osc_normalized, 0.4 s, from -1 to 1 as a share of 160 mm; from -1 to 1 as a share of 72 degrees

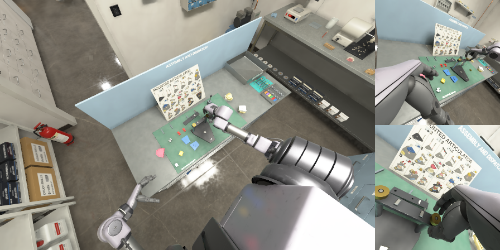R 386 -472 146, 2 -3 -100, 95 -32 3, 36, tips 15 22 125, 23 72 126, 5 72 125, -11 40 66, -27 38 59. L 297 94 244, -50 -67 -55, -86 47 21, 96, tips 15 12 123, 26 -105 124, 5 -106 125, -16 -106 122, -40 -102 103. Base. Head -48 66. Camera 200 -44 962, 27 -30 -91, -74 -67 0

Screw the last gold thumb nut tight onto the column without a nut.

[0.006, 0.006, 0.012, 0.002, 0.003, 0.530, 0.25, 0.000, 0.000, 0.000, 0.000, 0.000, 0.000, 0.000, 0.000, 0.000, 0.000, 0.000, 0.000, 0.000, 0.000, 0.000, 0.000, 0.000, 0.000, 0.000, 0.000, 0.000, -1.00, 0.000, 0.000, 0.000, 0.000, 0.000, 0.000, 0.000, 0.000, 0.000, 0.000, 0.000, 0.000, 0.000, 0.000, 0.000, 0.000, 0.000, 0.000, 0.000, 0.000]
